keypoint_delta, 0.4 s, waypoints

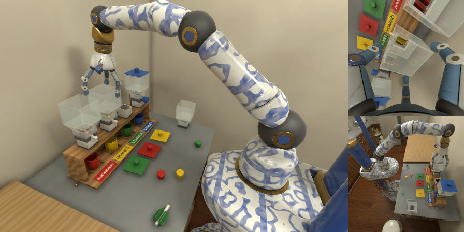R -260 287 662, -14 99 6, -92 -15 35, 111, tips 0 -63 147, 56 32 147, -55 32 147. Base. Camera 609, 4 51 86, 100 -7 0

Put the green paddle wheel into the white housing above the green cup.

R530466474474495506527505486t500513500i486492500m513492500 B500500500
